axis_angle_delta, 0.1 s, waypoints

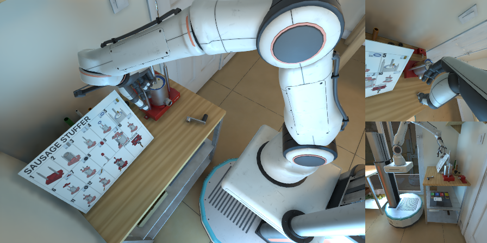R 583 132 1019, -31 -12 -94, 72 -68 -15, 40, tips 21 36 177, 34 97 178, 9 97 178, -14 57 94, -30 55 85. Base. Camera 157 374 1614, 36 -37 -86, -77 -63 -5

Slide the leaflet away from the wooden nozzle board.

position: 4.6 8.4 3.9; rotation: 0.37 0.02 0.93 16.6; gripper: 4.0; thumb: 0.0 0.0 0.0; index: 0.0 0.0 0.0; middle: 0.0 0.0 0.0; ring: 0.0 0.1 -0.1; little: 0.0 0.0 0.0
base: 0.0 0.0 0.0
